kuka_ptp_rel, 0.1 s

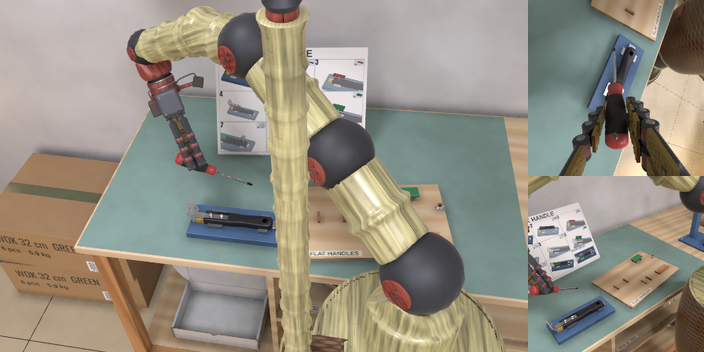R joints -50 54 -4 68 1 88 -67, 440 499 188, -30 -33 -89, -83 -38 42, 32. Torso joints 145. Camera -504 126 1080, 70 15 -70, 15 -99 -6

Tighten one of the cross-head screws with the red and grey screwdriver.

PTP_REL {A1 0.58, A2 -1.96, A3 0.22, A4 1.79, A5 2.63, A6 -0.23, A7 -7.89}
GRIP(0.0)
